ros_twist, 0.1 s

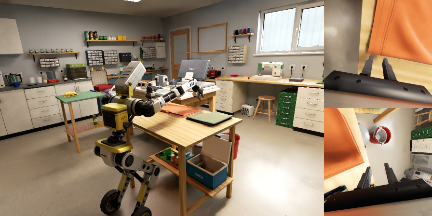R 733 -301 123, 58 -14 -80, 79 -16 60, 37. L 548 191 55, 0 -1 -100, -27 -96 0, 27. Base. Camera -891 -1073 549, 76 59 -27, 60 -80 -5

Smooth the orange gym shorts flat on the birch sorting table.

right_twist: {linear: {x: 0.000, y: 0.000, z: 0.000}, angular: {x: 0.00, y: 0.00, z: 0.00}}
right_gripper: {position: 0.037}
left_twist: {linear: {x: -0.010, y: 0.001, z: -0.067}, angular: {x: 0.00, y: 0.00, z: 0.00}}
left_gripper: {position: 0.027}
cmd_vel: {linear: {x: 0.000, y: 0.000}, angular: {z: 0.00}}
